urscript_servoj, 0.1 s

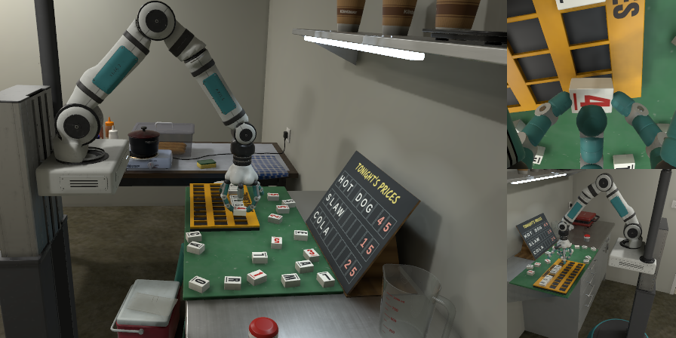R joints -5 31 115 0 34 68, 534 41 78, 0 0 -100, 45 -89 0, 96, tips 0 -119 127, 111 -36 129, 17 22 147, 13 -17 93, -26 -9 147. Torso joints 806. Base. Camera 366 -1251 653, 15 93 -32, 99 -14 5
servoj([-0.0856, 0.5462, 2.0043, -0.0058, 0.5899, 1.1937])
rq_move(100)
set_thumb([0.000, -0.119, 0.127])
set_index([0.111, -0.036, 0.129])
set_middle([0.017, 0.022, 0.147])
set_ring([0.013, -0.017, 0.093])
set_little([-0.026, -0.009, 0.147])
set_torso([0.806])
set_base([0.000, 0.000, 0.0000])

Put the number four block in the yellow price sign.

servoj([-0.1277, 0.5722, 1.9792, 0.0055, 0.5943, 1.0955])
rq_move(124)
set_thumb([0.000, -0.118, 0.127])
set_index([0.112, -0.036, 0.130])
set_middle([0.008, 0.014, 0.142])
set_ring([0.013, -0.016, 0.093])
set_little([-0.015, -0.002, 0.141])
set_base([0.000, 0.000, 0.0002])
